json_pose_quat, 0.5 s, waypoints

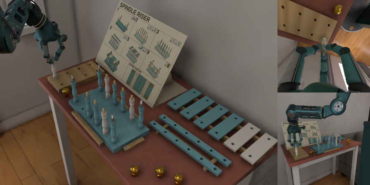R 308 354 115, 0 0 -100, -100 2 0, 13, tips 0 -15 152, 13 7 153, -13 7 153. Base. Camera 114 -722 763, 38 69 -62, 88 -48 1
{"arm": {"position": [0.308, 0.354, 0.115], "rotation": [0.001, -0.699, 0.715, -0.001], "gripper": 0.013, "thumb": [0.000, -0.015, 0.152], "index": [0.013, 0.007, 0.153], "middle": [-0.013, 0.007, 0.153]}, "base": [0.000, 0.000, 0.000]}

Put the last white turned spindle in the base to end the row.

{"arm": {"position": [0.315, 0.348, 0.150], "gripper": 0.001, "thumb": [0.000, -0.008, 0.148], "index": [0.001, 0.001, 0.146], "middle": [-0.001, 0.001, 0.146]}}
